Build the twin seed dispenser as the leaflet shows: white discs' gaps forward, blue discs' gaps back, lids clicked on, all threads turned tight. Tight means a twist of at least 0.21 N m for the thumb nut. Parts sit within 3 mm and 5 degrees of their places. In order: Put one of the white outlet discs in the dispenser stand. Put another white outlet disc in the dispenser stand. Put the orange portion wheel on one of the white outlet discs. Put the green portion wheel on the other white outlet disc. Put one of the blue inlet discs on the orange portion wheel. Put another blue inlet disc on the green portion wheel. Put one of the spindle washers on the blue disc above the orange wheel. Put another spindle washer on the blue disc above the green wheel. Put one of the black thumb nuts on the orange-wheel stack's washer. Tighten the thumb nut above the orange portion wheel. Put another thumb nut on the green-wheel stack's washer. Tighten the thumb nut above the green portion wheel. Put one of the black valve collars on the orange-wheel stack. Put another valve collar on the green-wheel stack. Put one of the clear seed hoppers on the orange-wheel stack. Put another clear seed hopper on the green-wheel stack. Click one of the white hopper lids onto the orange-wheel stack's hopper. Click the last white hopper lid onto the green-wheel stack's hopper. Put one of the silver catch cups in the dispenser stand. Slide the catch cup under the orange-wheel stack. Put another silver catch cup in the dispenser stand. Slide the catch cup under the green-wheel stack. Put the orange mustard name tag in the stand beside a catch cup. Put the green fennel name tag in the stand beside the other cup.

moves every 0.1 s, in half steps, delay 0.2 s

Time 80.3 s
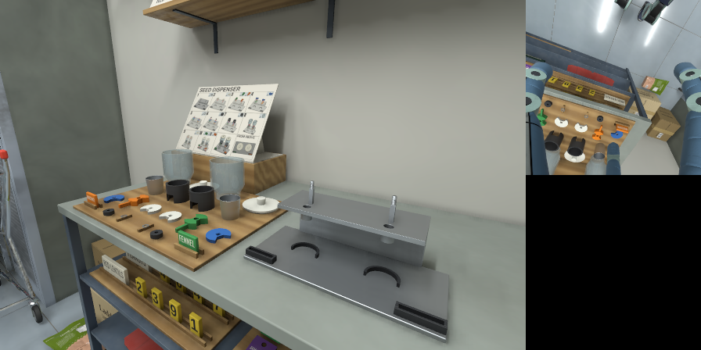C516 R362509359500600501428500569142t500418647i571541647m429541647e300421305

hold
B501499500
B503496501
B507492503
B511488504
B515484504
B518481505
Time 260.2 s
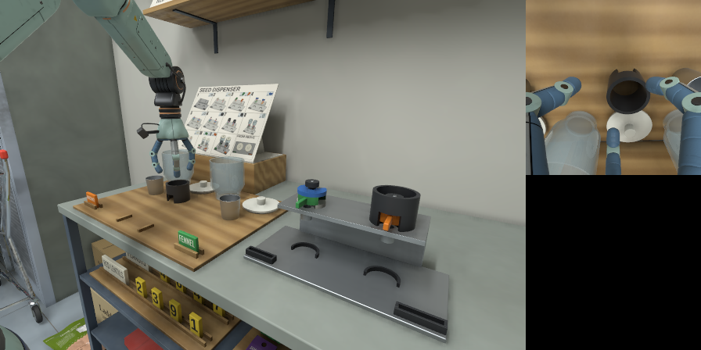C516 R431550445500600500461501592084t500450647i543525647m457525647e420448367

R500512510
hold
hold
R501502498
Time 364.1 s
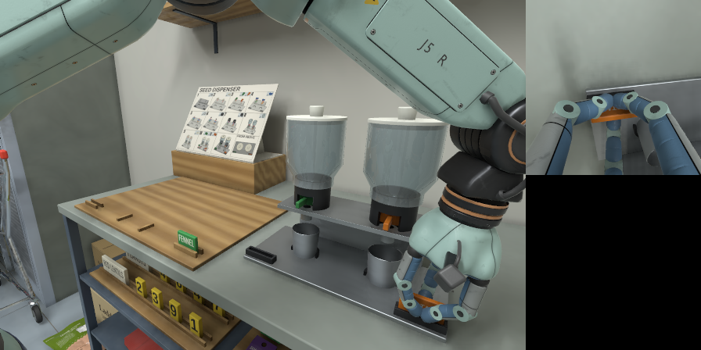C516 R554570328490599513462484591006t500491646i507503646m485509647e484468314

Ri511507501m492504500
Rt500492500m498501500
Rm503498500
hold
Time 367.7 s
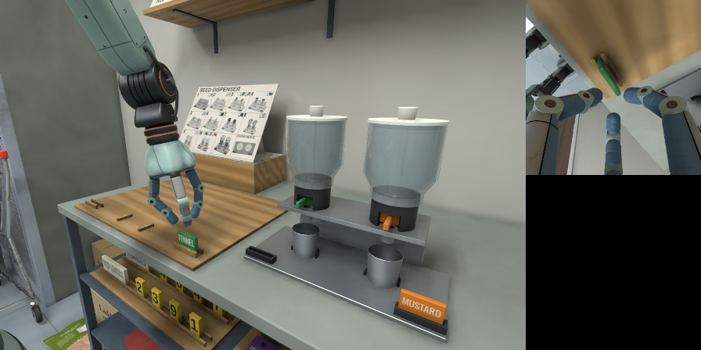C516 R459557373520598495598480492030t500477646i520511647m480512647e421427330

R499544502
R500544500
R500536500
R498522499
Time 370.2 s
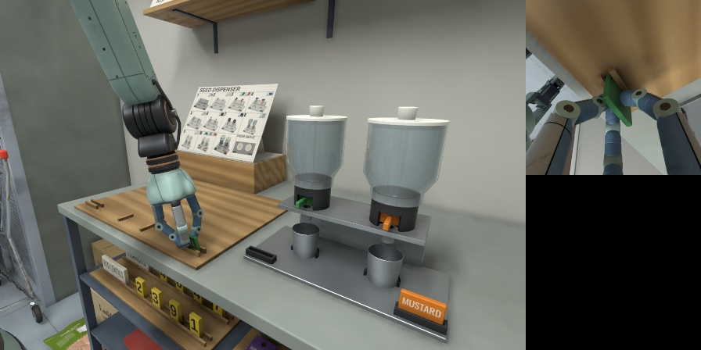C516 R458570373520598495598480491003t500493646i513508647m495502645e427432340

R524450496t500513492i481489488m516492489
R552470492500498500500
R581490487
R601506485
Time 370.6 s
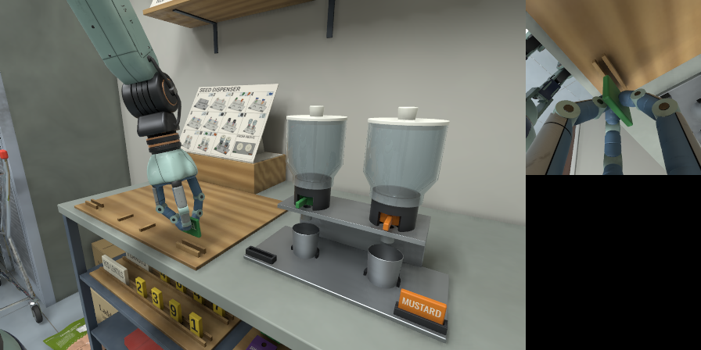C516 R460559372520598495597480490003t500493646i513508647m495502645e423428332

R605514483498498499500t500515492i479488487m517491488
R600516482t500517490i477486484m519490485
R591514485498498499500t500519488i475485482m522488483
R562514492i474485481m523488481
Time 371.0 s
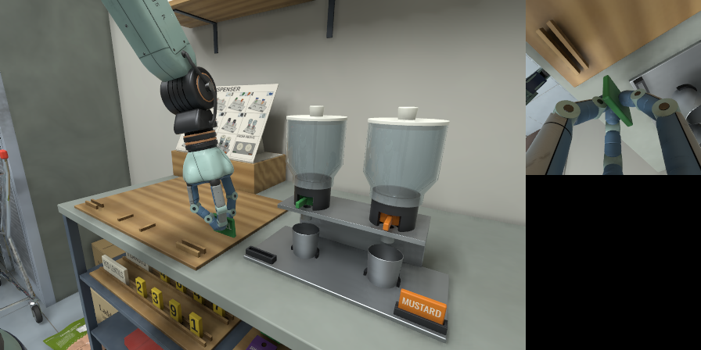C516 R480559369519598495598480492003t500493646i513508647m495502645e431431333

R534516499t500517489i476486484m520489485
R514512501t500515491i479488486m518491487
R506506502t500514492i481489488m516492489
hold
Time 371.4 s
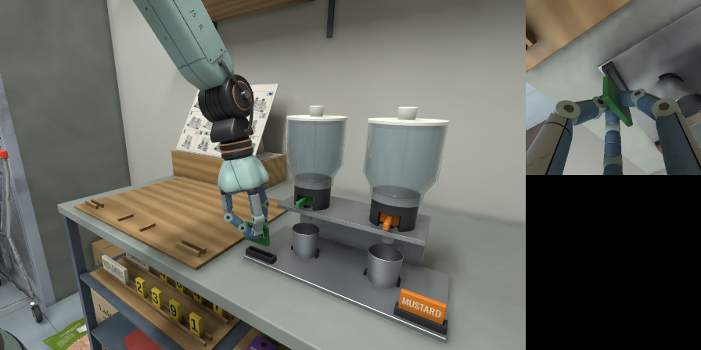C516 R494563367519598494598480493002t500493646i513508646m495502645e439435336

hold
hold
R500502500497500500500
R503508500493502502500
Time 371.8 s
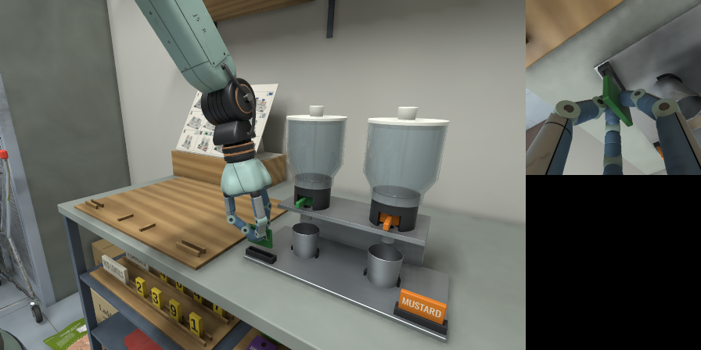C516 R495564368520598494598480493003t500493646i513508647m495502645e440436337

R504510501489502504500
R506510502489502504500
R506510502492502504500
R502512501495502503500
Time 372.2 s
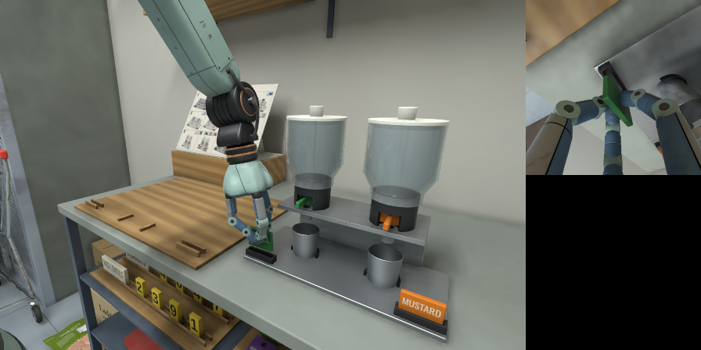C516 R496565368518598488598481493003t500493646i513508647m495502645e442437339

R500512500
R500510500
R500510500
R500510500
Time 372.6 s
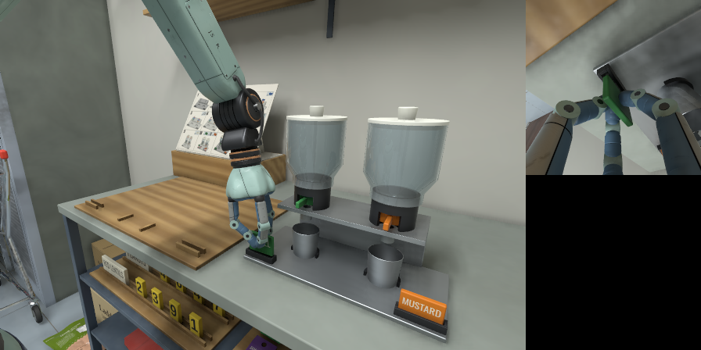C516 R496567368516598485598483492003t500493646i513508647m495502645e444440341

R501512498t500515491i479488487m517491488
R501514498t500517490i477487485m519490486
R501514498t500519488i474486482m521489483
R502510497t500520487i473486481m523488482
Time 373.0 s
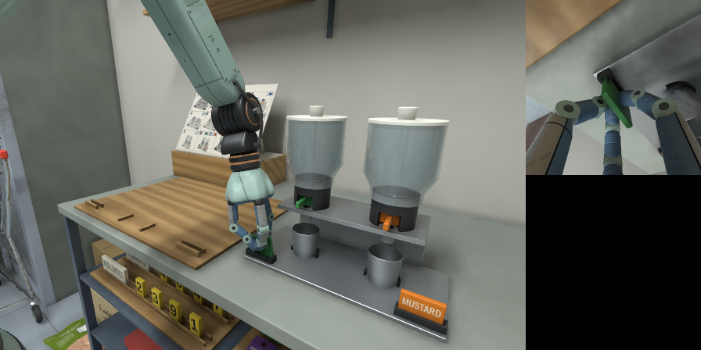C516 R496569368516598485598483492002t500492646i513507646m495501645e445441342

R501500498
Rt500516490i477487485m519490486
R500496500
hold
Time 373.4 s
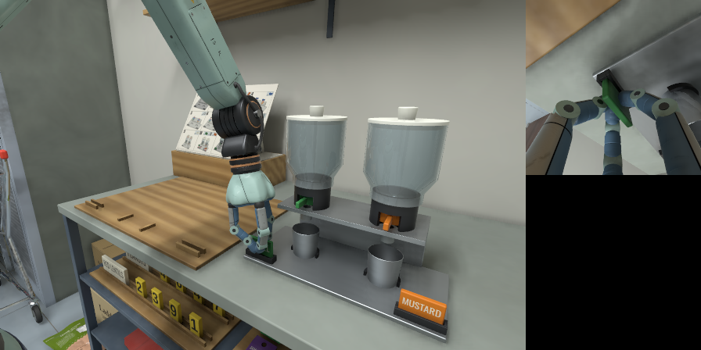C516 R496570368516598485598483492002t500493646i513507646m495502645e446441342

hold
hold
R501500498t500514492i480489488m517492489
R501502498i481489488m516492489
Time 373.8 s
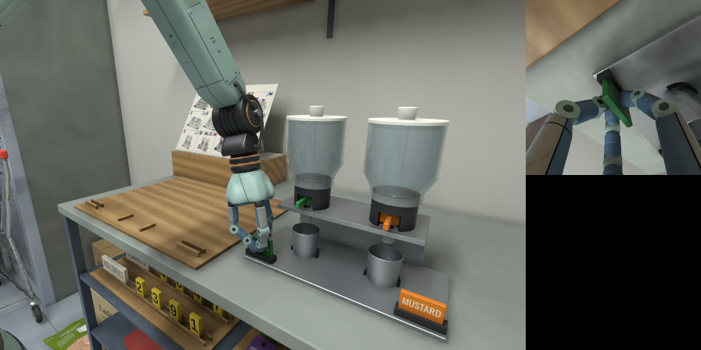C516 R496570368516598485598483492002t500493646i513507646m495501645e445441342

R501506498
R501508498
R501506498t500516491i478488486m518491487
Rt500515491i479489487
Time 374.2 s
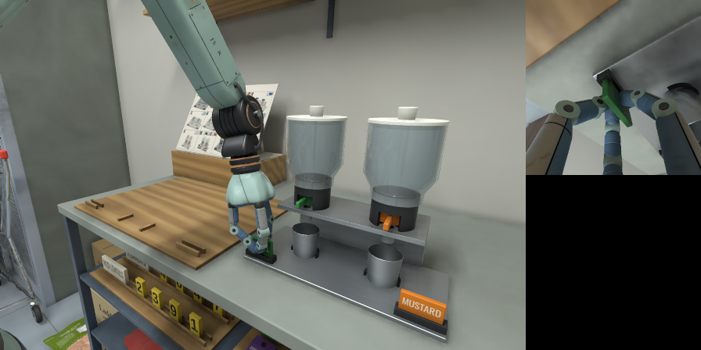C516 R496570368516598485598483492002t500492646i513507646m495502645e446441342

Rt500517490i477487485m520490485
Rt500519489i475486483m522489483
Rt500519487i474485481m523488481
Rm523488482
R500498500t500519488
R500490500
R500484500t500517489i476487484m521489484
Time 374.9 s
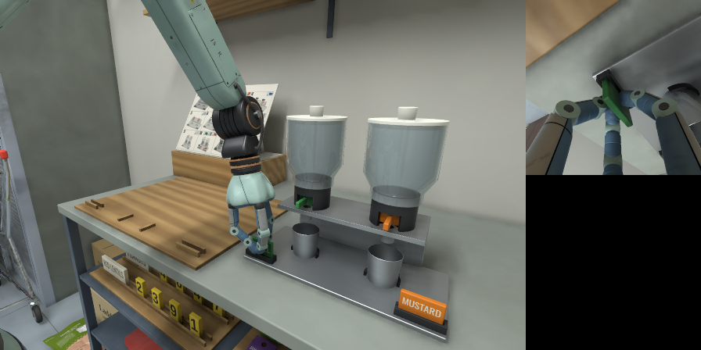C516 R496571368516598485598483492002t500493645i513507646m495502645e446441342

R501484498t500513492i481489488m516492489
R501490498
Ri481489488
Rt500514492
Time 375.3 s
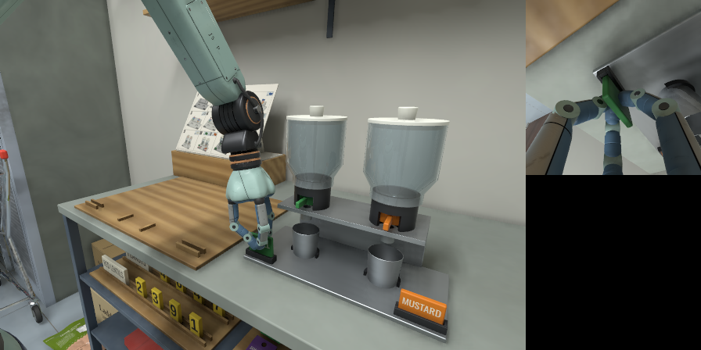C516 R496568368516598485598483492002t500493646i513507646m495502645e445440341

hold
hold
R500498500504498501500
R501498498510496503500
R501500496
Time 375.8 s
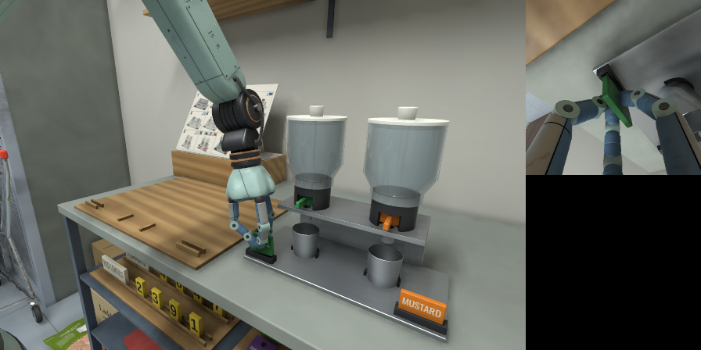C516 R496568368516598485598483492002t500492646i513507646m495501645e444440341

R501504498504498501500
R500508500
R500508500
R501510498t500515491i479489487m517492488
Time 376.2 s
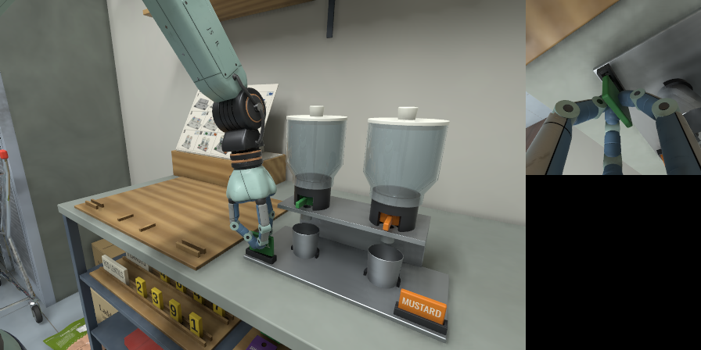C516 R496568367515598490599485493002t500492646i513507646m495501645e445439340

R501512498t500517490i477488485m520490486
R501512498t500519488i475487482m522489483
R502514497t500520487i474486481m522489482
Ri474486482
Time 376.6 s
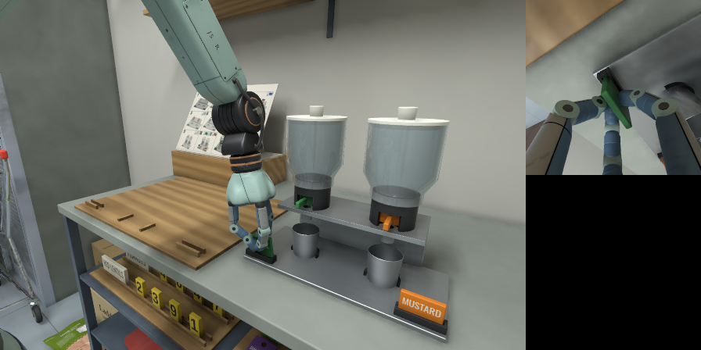C516 R496569368515598491599485494002t500492646i513506646m495501644e445440340

hold
hold
R501502498t500516491i479489487m519491487
R500500500t500506497i491495496m508496496
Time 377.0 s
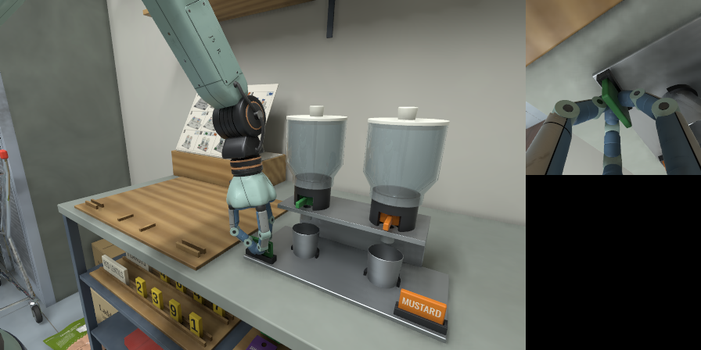C516 R496571368515599491599485494002t500493646i513506646m495501644e446440341

Rt500499500i501500500m499500500
R500494500t500497500i502501500m498501500
R496470502t500495499i503502499m496502499
R490440503t500485500i513508499m485509501
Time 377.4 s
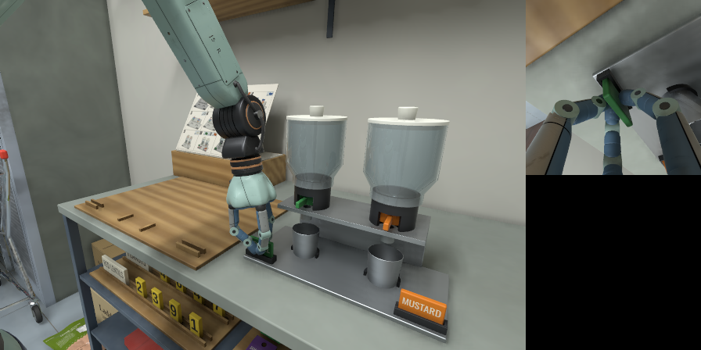C516 R496570368515599491599485494006t500491646i515508647m494502645e446440341

R484418495500500503500t500484500i515509499m483511501
R476414479505500506500t500488501i508506501
R463424446509500512500i500501501m493505501
R456442417511500519500t500498501
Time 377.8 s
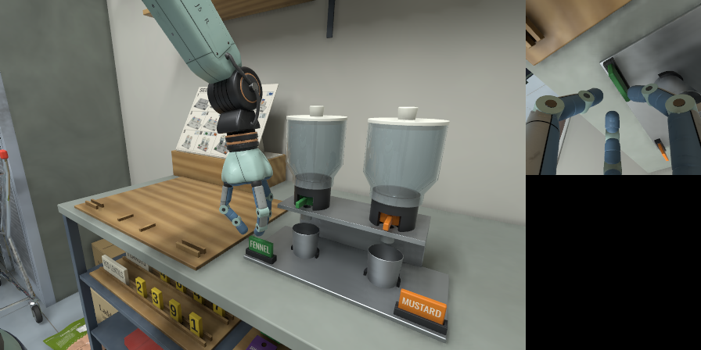C516 R494557367513599492599486494035t500476646i527515646m480510646e439435336

R460458421511502519500t500499500m499501501
R471474439507500513500
R485490468502500507500m500501500
hold
